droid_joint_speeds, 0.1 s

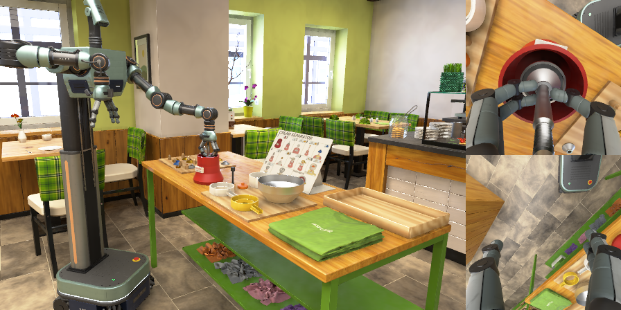R joints -3 93 119 91 -86 -61, 392 -431 387, 0 0 -100, 0 100 0, 126, tips 0 -75 146, 12 74 147, -12 74 147. L joints 47 -9 36 -3 -85 -10, 628 131 140, -2 -6 -100, -95 30 1, 16, tips 0 18 130, 12 -16 131, -12 -14 131. Torso joints 881. Base. Camera 1304 -1661 562, -28 94 -21, 96 29 0

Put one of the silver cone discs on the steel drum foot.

[0.04, -0.06, 0.00, -0.04, -0.06, 0.00, 0.00, 0.000, 0.000, 0.000, 0.000, 0.000, 0.000, 0.000, 0.000, 0.000, -0.03, -0.01, 0.13, -0.01, -0.10, 0.00, 0.83, 0.000, 0.012, 0.001, 0.000, -0.009, 0.001, 0.000, -0.009, 0.000, 0.000, 0.000, 0.000, 0.00]
